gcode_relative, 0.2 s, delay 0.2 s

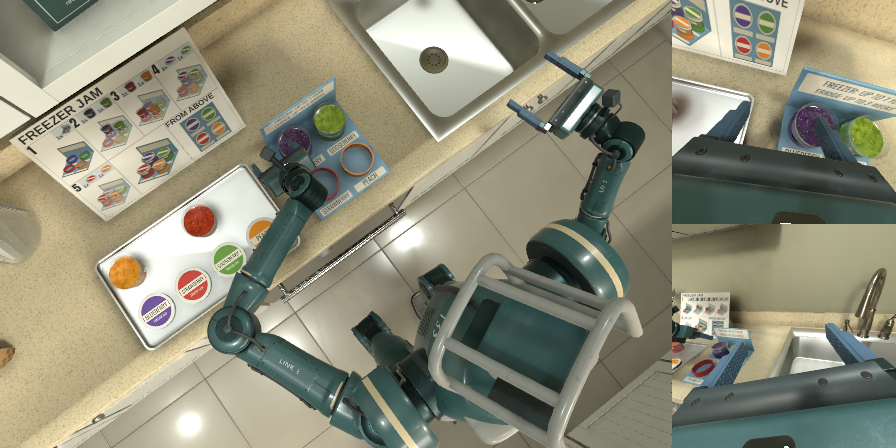R 376 -396 294, 97 25 -7, 26 -95 16, 110. L 613 94 111, 71 0 -71, 0 -100 0, 89. Base. Camera 258 185 1239, 13 -10 -99, -60 -80 0

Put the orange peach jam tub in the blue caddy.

T2 G91 G1 X-3.5 Y44.6 Z-0.1 A0.0 B-0.2 C-0.5 S89.3
